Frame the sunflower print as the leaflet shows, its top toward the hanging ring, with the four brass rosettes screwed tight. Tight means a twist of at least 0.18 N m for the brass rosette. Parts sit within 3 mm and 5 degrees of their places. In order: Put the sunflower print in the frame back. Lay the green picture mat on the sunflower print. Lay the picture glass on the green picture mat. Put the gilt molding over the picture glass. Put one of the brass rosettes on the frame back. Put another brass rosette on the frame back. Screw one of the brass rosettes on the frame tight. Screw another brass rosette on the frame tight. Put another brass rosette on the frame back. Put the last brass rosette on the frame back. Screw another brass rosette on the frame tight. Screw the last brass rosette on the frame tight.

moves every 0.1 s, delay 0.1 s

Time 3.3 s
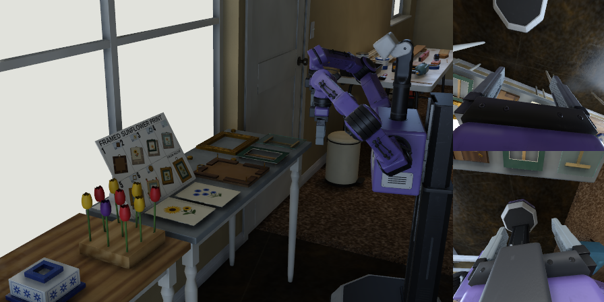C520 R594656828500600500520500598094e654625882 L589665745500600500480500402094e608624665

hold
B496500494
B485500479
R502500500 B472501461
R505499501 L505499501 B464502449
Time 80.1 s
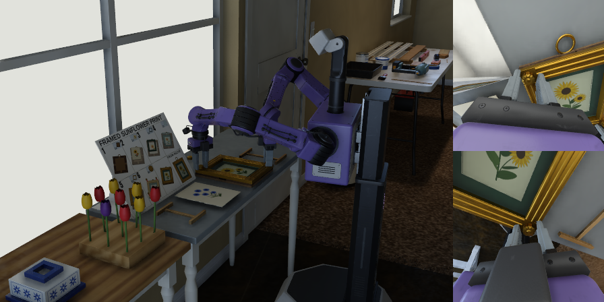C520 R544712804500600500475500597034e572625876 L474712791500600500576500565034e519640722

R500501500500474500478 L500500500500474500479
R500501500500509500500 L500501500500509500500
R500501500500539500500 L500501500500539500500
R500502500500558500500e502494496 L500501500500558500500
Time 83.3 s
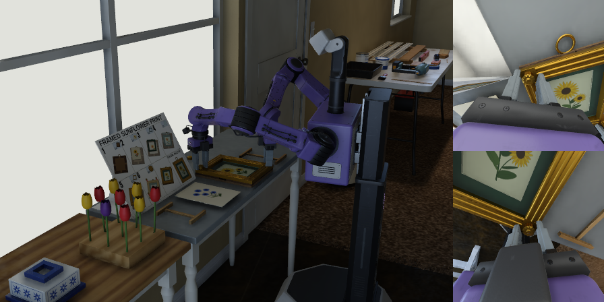C520 R544712804500600500466500594034e572626877 L474712791500600500570500571034e519640722

R500501500500471500500 L500501500499470500500
R500501500500486500500e500498498 L501500500500486500500
L500500500
hold
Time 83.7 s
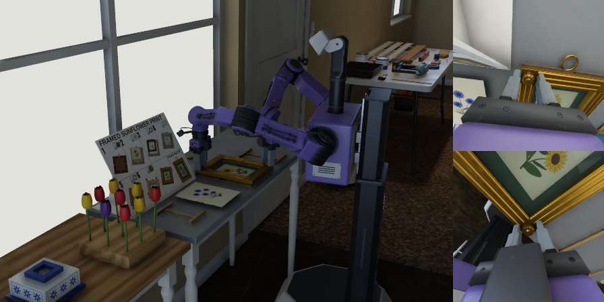C520 R544712804500600500442500582034e572627877 L474712791500600500548500588034e519640722

hold
hold
R500501500500523500479 L500501500500523500478
R501501500500545500500 L500501500500545500500
R500501500500561500500 L501501500500561500500
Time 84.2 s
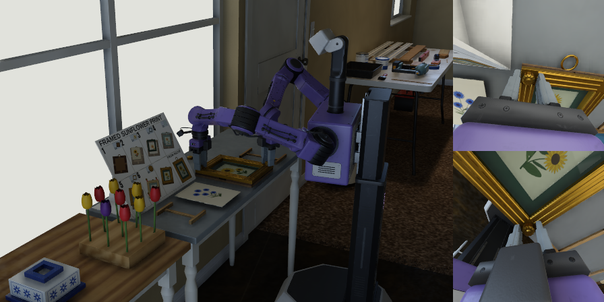C520 R544712804500600500455500589024e572626876 L474712791500600500561500579024e518640722

R500501500500564500500e503494495 L500501500500564500500
R500501500500564500500 L500501500500564500500
R500501500500564500500 L500501500500564500500
R500501499500564500500 L500501500500564500500
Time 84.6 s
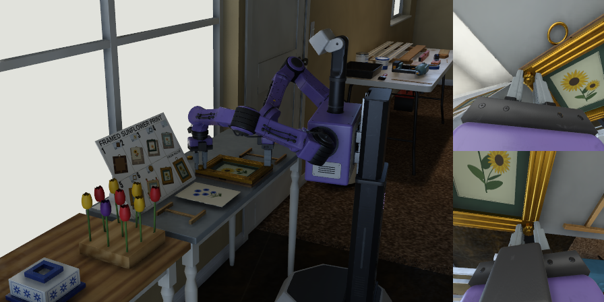C520 R544712804500600500524500597024e573624875 L474712791500600500598500521024e518640722

R500501499500564500500e503492493 L500502500500564500500
R500501499500564500500 L500502500500564500500
R500501499500564500500 L500502500500564500500
R500501500500564500500e505492493 L501501500500564499500
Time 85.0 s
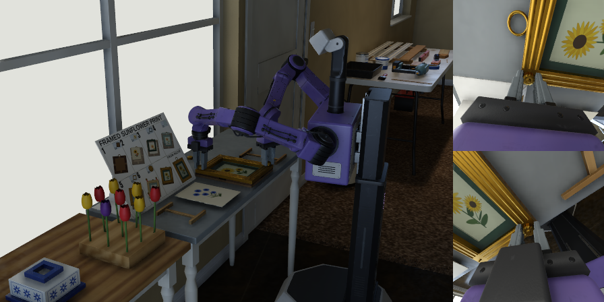C520 R544712804500600500587500550024e574621874 L474712791500600499583500444024e518640722

R500501500500564500500 L501501500500564499500
R500501500500564500500 L501501500500564499500
R500501500500561500500e505491490 L501501500500561500500
R500501500500547500500 L501501500500547500500
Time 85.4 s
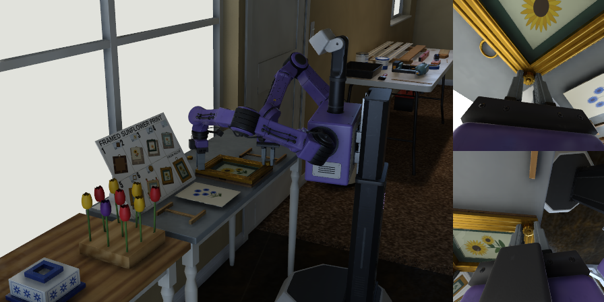C520 R544712804500600500596500471024e576619871 L474712791500600500516500401024e518640722

R500501500500526500510 L501501500500527500510
R500501500500491500500 L501501500500492499500
R500501500500461500500 L500501500500461499500
R500500500500442500500e494509507 L499500500500442500500
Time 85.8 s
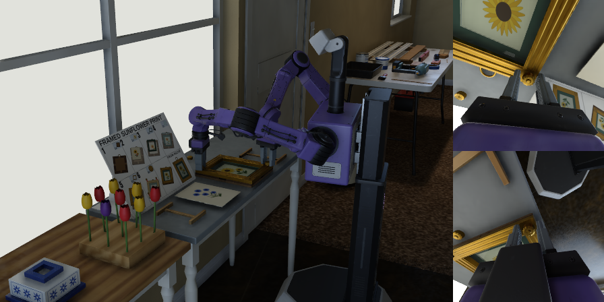C520 R544712804500600500582500443034e577618871 L474712790500600500485500401034e518641721

R500500500500437500500 L500500500500437500500
R500500500500436500500 L500500500500436500500
R500500500500436500500 L500500500500436500500e502496502
R500500500500436500500e496507504 L500500500500436500500
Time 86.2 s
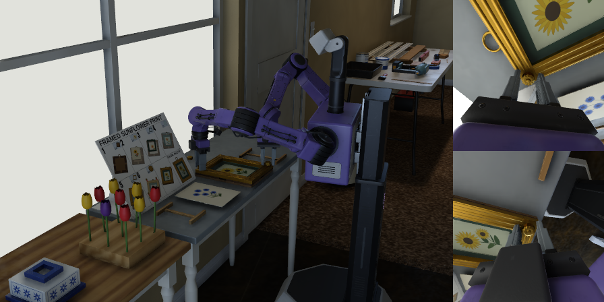C520 R544712804500600500600500509034e575620873 L474712790500600500551500414034e518641721

R500500500500436500500 L500500500499436501500
R500500500500436500500 L501500500500436500500
R500501499500436500500 L500500500500436500500
R500501500500436500500e497506503 L500500500500436500500
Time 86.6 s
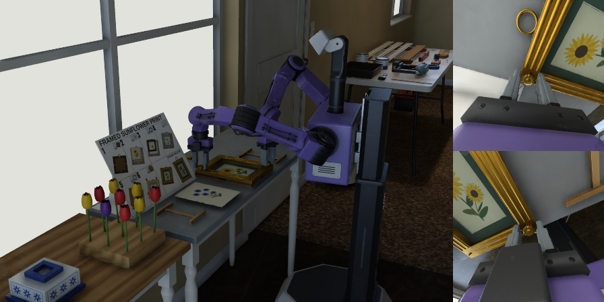C520 R544712804500600500553500585034e573624875 L474712791500600500599500488034e519639722

R500501500500436500500 L500501500500436500500
R501500500500436500500 L500501500500436501500
R501500500500439500500 L500500500500439501500
R500501500501454500500 L500500500500453500500
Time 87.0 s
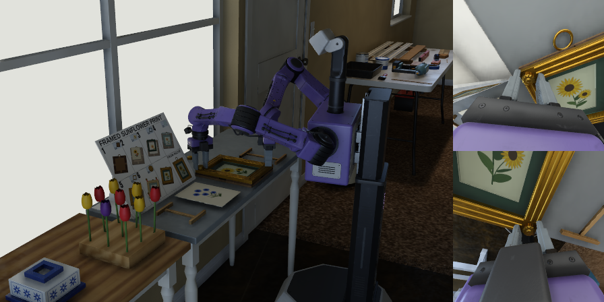C520 R544712804500600500485500599034e572626876 L474712791500600500583500556034e519639722

R500501500501474500479 L500500500500474500479
R500501500500509500500e501497497 L500501500500508500500
R500501500500539500500 L500501500500539500500
R500501500500558500500 L500501500500558500500
